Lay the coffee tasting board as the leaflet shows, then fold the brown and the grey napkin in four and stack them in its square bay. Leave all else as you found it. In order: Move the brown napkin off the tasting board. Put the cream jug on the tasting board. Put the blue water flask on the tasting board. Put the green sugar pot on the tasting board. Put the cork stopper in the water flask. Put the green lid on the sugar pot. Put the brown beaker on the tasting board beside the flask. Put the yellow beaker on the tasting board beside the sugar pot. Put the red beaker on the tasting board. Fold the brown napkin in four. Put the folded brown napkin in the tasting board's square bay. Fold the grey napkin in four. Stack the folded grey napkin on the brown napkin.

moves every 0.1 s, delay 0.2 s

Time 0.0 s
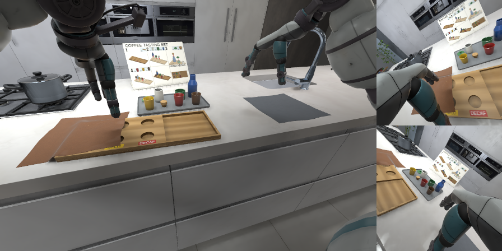C532 R566534389500600500440500580119t521486652i530630654m506630655e644560319 L444540344500600500560500420119t522514652i530370654m506370654e375507246 E464532

hold
R500498500 L500497500e499506502
R500492500e499494500 L501491500e501514507
R501483499e499486500 L501484499e502516511
R501476499e500479500 L500477499e504511511
R500473499e501473500 L500472499500500501500e506507511
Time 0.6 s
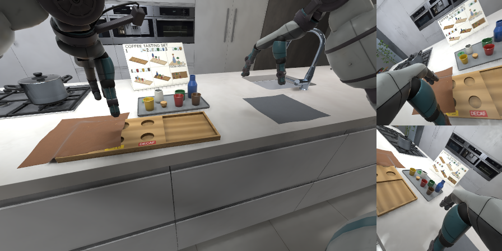C532 R566533389499600500440499580119t521486652i530630654m506630655e644561320 L443540344500600500560500420119t522514652i530370654m506370654e374512248 E464532

R500471500e502471499 L501471500e507503510
R500472500501500500500e502472499 L501473501e507498508
R500478500e501479499 L499479501e505496505
R500481500e501481499 L500481500e505496504
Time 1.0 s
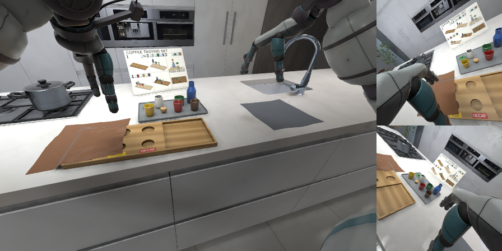C532 R565531391499600500440499580119t521486652i530630654m506630655e642560322 L442537346500600500560500420119t522514652i530370654m506370654e375524254 E464532

R500482500e501481499 L500482500e505495504
R500483500e501482499 L501483500e505496504
R500484500e500483499 L500483501e505496504
R500480501e500479499 L500480501e507498505
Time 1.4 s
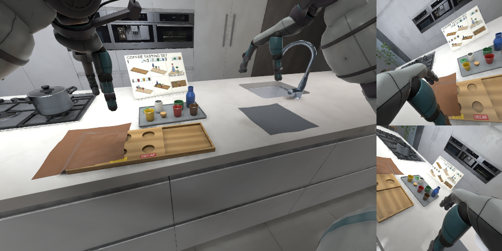C532 R564531392500600501440499580119t521486652i530630654m506630655e642558323 L441537347500600500560500420119t522514652i530370654m506370654e376530257 E464532

R500480501e500478499 L500480501e508500506
R499484501e499482499 L500485500e508502505
R499493501499500500500e499492500 L499494501e504503502
hold
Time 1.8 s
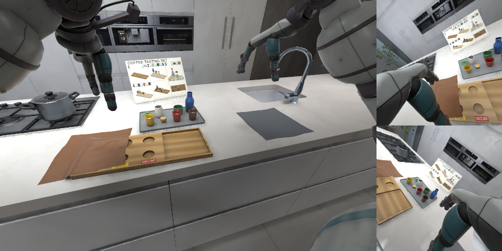C532 R562532394500600501440499580119t521486652i530630654m506630655e641560324 L440538350500600500560500420119t522514652i530370654m506370654e378538261 E464532

hold
hold
hold
hold
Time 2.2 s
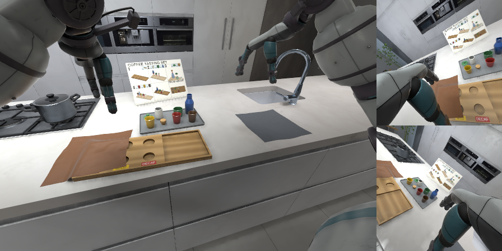C532 R562534395500600500440500580119t521486652i530630654m506630655e640560324 L439541350500600500560500420119t522514652i530370654m506370654e379541262 E464532

E510503
R500500500 L500500500 E536509
E570518
E600526
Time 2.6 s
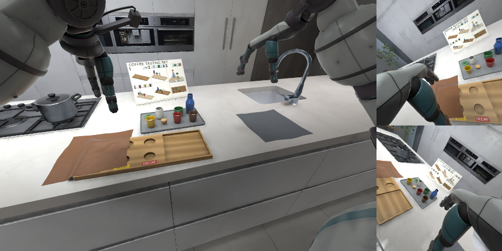C533 R568534393500600500443500582119t521486652i530630654m506630655e643560320 L443540352500600500557500418119t522514652i530370654m506370654e380541267 E466533

E615531
E610529
E584522
hold
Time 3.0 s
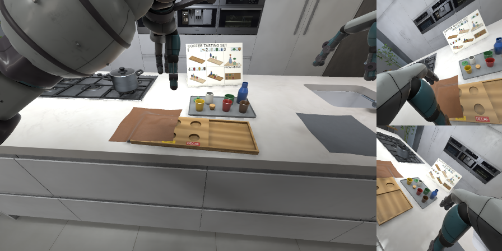C538 R622531358500600500476500597119t521486652i530630654m506630655e667558263 L492538365499600500524500403119t522514652i530370654m506370654e402539308 E487538

hold
hold
hold
hold
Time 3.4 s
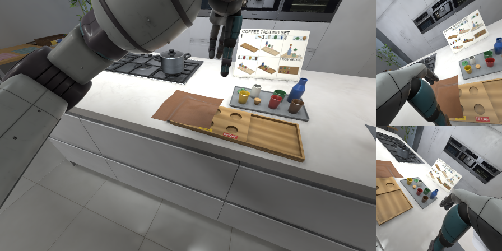C542 R649530327500600500499500600119t521486652i530630654m506630655e670556224 L523537363499600500501500400119t522514652i530370654m506370654e423537328 E500542

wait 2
B500501499
B502504496
B504508490
B507513484
B510518479
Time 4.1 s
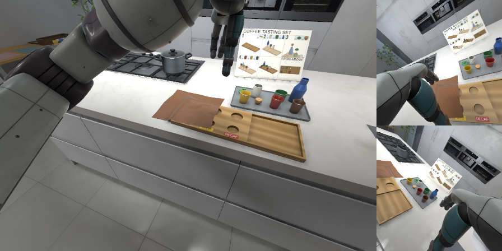C542 R649530327500600500499500600119t521486652i530630654m506630655e670556224 L523537363499600500501500400119t522514652i530370654m506370654e423537329 E500542

B512523475
B514526470
B516530465
B518533461
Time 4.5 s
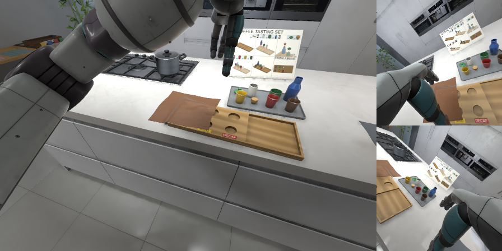C542 R649530327500600500499500600119t521486652i530630654m506630655e670556224 L523537363499600500501500400119t522514652i530370654m506370654e423537329 E500542

B520535459
B521537457
B522538455
B522539454
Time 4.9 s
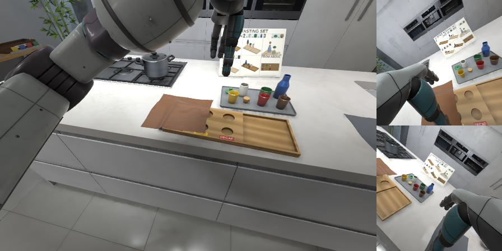C542 R649530327500600501499499600119t521486652i530630654m506630655e670556224 L523537363499600500501500400119t522514652i530370654m506370654e423537329 E500542

B522539453
B522539454
B521538455
B520537457
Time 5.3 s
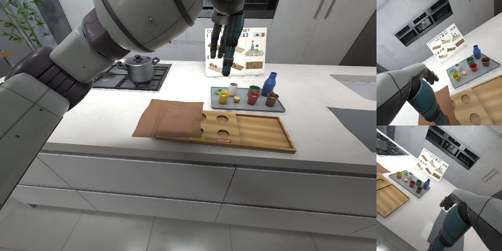C542 R649530327500600501499499600119t521486652i530630654m506630655e670556224 L523537363499600500501500400119t522514652i530370654m506370654e423537329 E500542

B519534459
B518532463
B516529467
B514525471
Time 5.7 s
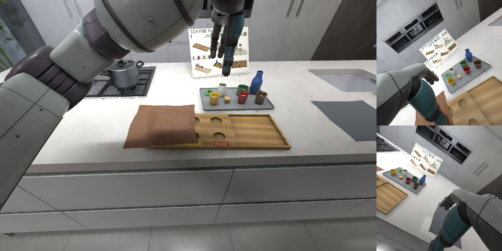C542 R649530327500600501499499600119t521486652i530630654m506630655e671556224 L523537363499600500501500400119t522514652i530370654m506370654e423537329 E500542

B511521475
B509517480
B506512486
B504507491
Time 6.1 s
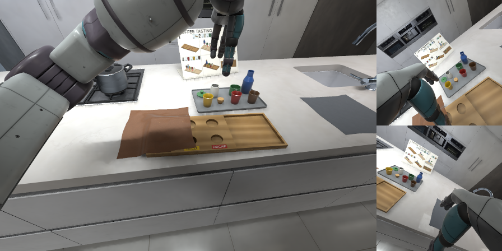C542 R649530327500600500499500600119t521486652i530630654m506630655e671556224 L523537363499600500501500400119t522514652i530370654m506370654e423537328 E500542

hold
hold
hold
hold
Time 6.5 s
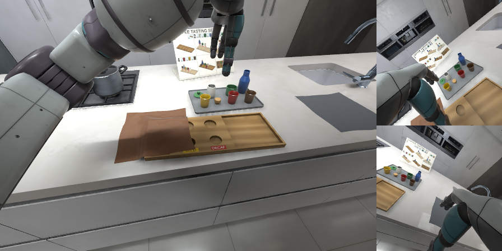C542 R649530327500600500499500600119t521486652i530630654m506630655e671556224 L523537363499600500501500400119t522514652i530370654m506370654e423537328 E500542

hold
hold
hold
hold
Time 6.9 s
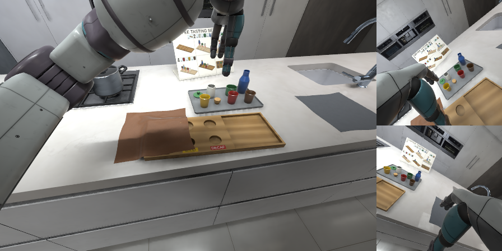C542 R649530327500600500499500600119t521486652i530630654m506630655e670556224 L523537363499600500501500400119t522514652i530370654m506370654e423537329 E500542

L498498501500502500500t500499500i500501500m500501500e495497499
L494498502500505500500t500496501i500504501m500504500e486492497
L485505505500510500500t500493501i500507501m500508500e468488492
L475515509500515500500t500491501i500509501m500510500e450490486
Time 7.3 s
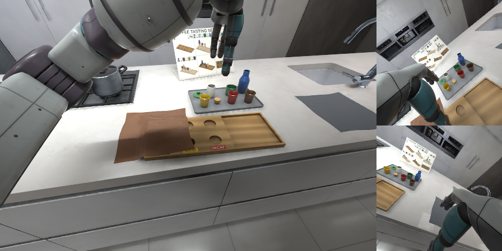C542 R649530327500600500499500600119t521486652i530630654m506630655e670556224 L523536364499600500499500400119t522513652i530371654m506370654e422537328 E500542

L466525513500517499500t500490500i500510500m500511500e443506482
L461533514499518499500t500489500i500510500m500511500
L460538515499518499500t499489500i500510500m500511500
L462537515499519499500t499489500i500510500m500511500
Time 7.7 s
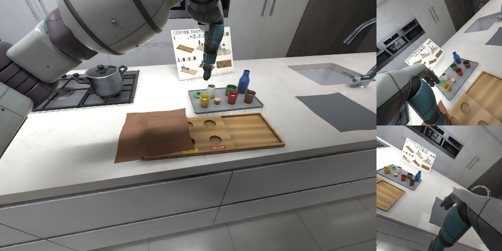C542 R649530327500600501499499600119t521486652i530630654m506630655e670557224 L511545368499600500475500403095t522500653i530385655m506384654e401538322 E500542

L463536514500520499500t500489500i500511500m500511500e460540477
L463535514500520499500t500489500i500511500m500511500
L463536514500520499500t501494500i500503500m500502500
L463534514500520500500t500501500m500501500
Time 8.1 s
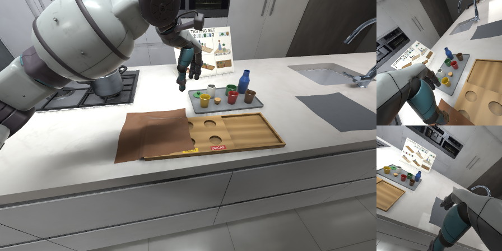C542 R649530327500600500499500600119t521486652i530630654m506630655e670556224 L495560374499600500450500414068t521487653i530398655m506398654e384552313 E500542

L463535514499520500500t500501500i500502500m500502500
L463535515499519500500t500499500i500502500m500501500
L462537515499518499500t501487499i500509499m500504499
L462538515500518499500t500499500i500501500m500501500
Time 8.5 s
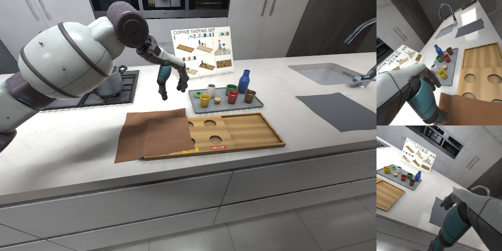C542 R649530327500600501499499600119t521486652i530630654m506630655e670556224 L482572379499600500430500429065t521486653i530400655m506400654e375560305 E500542

L465538514500518500500t500498500i500502500m500501500
L470537512500517500500t499504500i500497500
L481532508500513500500e496510493
L490524504500507500500
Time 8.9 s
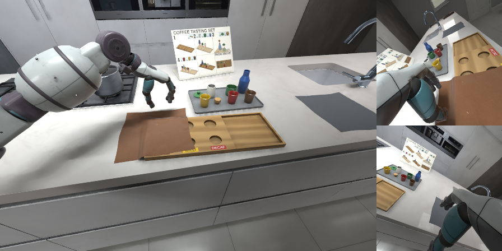C542 R649530327500600500499499600119t521486652i530630654m506630655e671556224 L466589385500600500412500452058t522481653i530403655m506401654e369569297 E500542

L496512501500503501500
hold
hold
L500500500
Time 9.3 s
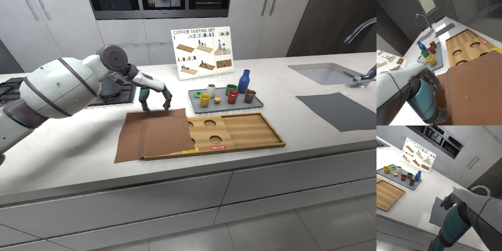C542 R649530327500600500499500600119t521486652i530630654m506630655e670556224 L463596386500600500409500458060t521482653i530402654m506401654e368571295 E500542

L500502501
L502509501
L503517501
L504521500
L503519501
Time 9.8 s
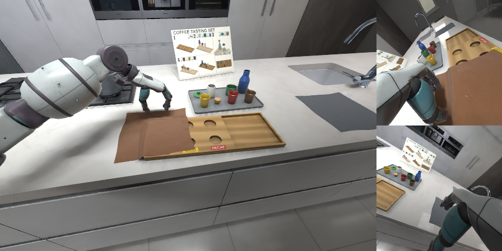C542 R649530327500600500499500600119t521486652i530630654m506630655e670556224 L464597386500600500409500458060t521482653i530402654m506401654e368572296 E500542

L502513500
L501507500
L500504500
hold
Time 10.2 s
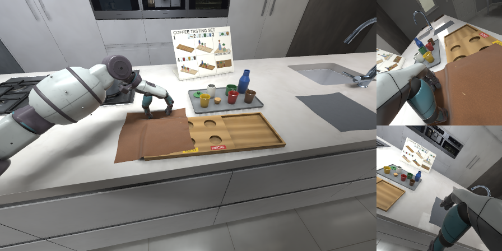C542 R649530327500600500499500600119t521486652i530630654m506630655e670556224 L465604386500600500409500458060t521482653i530402654m506401654e369575295 E500542

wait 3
Lt500500501i500500501m500500501
hold
L500503507t501500501
L500504519
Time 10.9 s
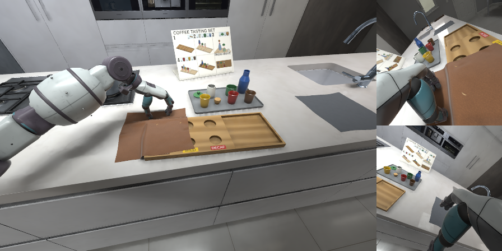C542 R649530327500600500499500600119t521486652i530630654m506630655e670556224 L465604387500600500409500458060t521482653i530402655m506402655e369575295 E500542

L501504532500499500500
L501504540
L501504544
L500503545t498498499i500499499
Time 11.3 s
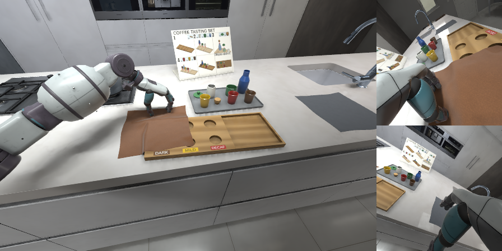C542 R649530327500600500499500600119t521486652i530630654m506630655e671556224 L465604395500600500410500457061t523483654i530402655m506402655e373575299 E500542

L500503544501499500500
L501503544
L501503544m499499500
L501503544i500501500
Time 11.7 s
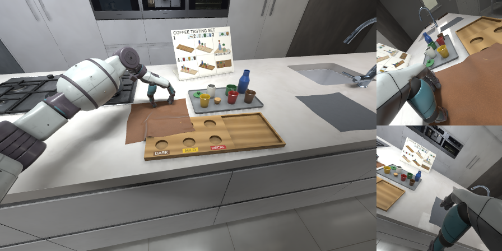C542 R649530327500600500499500600119t521486652i530630654m506630655e671556224 L465604414501600500410501457059t521482653i530401654m506402655e387573310 E500542

L501503541501499501500t499500500
L501503535m500499500
L500503524m500498500
L499503512t499500500
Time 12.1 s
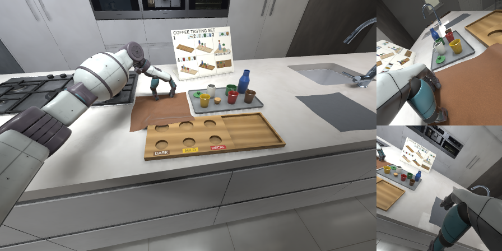C542 R649530327500600500499500600119t521486652i530630654m506630655e670556224 L466605429501600499410500456059t521482653i530402654m505402654e399569317 E500542

L499503504
hold
Lt500501500m501500500
hold
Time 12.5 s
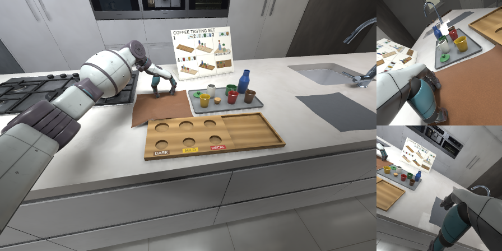C542 R649530327500600500499500600119t521486652i530630654m506630655e670556224 L466605433500600500410500456060t521482653i530402654m505401654e405566320 E500542

hold
R490507504504498501500t500501501i500499501m500498500 L500496501t499503500i500498500m500498500
R478516508508496501500t500505501i500495501m500495500 L500489500t499506500i500494500m500494500
R467525512512493502500t500508501i500492501m500492500 L500480500t500506500m500495500
R461530514515492503500t500511501i500491500m500490500 L499476500t501500500i500499500m500501500
